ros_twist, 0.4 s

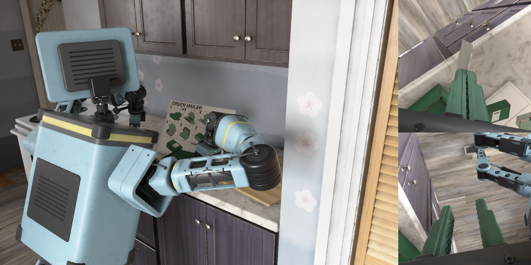R 299 -244 191, -16 30 -94, -99 -6 15, 28. L 406 222 218, 12 30 -95, 69 66 29, 0. Base. Camera -587 -946 765, 73 58 -35, 61 -79 -3

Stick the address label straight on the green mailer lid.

right_twist: {linear: {x: 0.218, y: 0.130, z: -0.032}, angular: {x: 0.00, y: -0.11, z: 0.00}}
right_gripper: {position: 0.028}
left_twist: {linear: {x: 0.158, y: -0.151, z: -0.055}, angular: {x: 0.41, y: -0.91, z: -0.83}}
left_gripper: {position: 0.000}
cmd_vel: {linear: {x: 0.000, y: 0.000}, angular: {z: 0.000}}
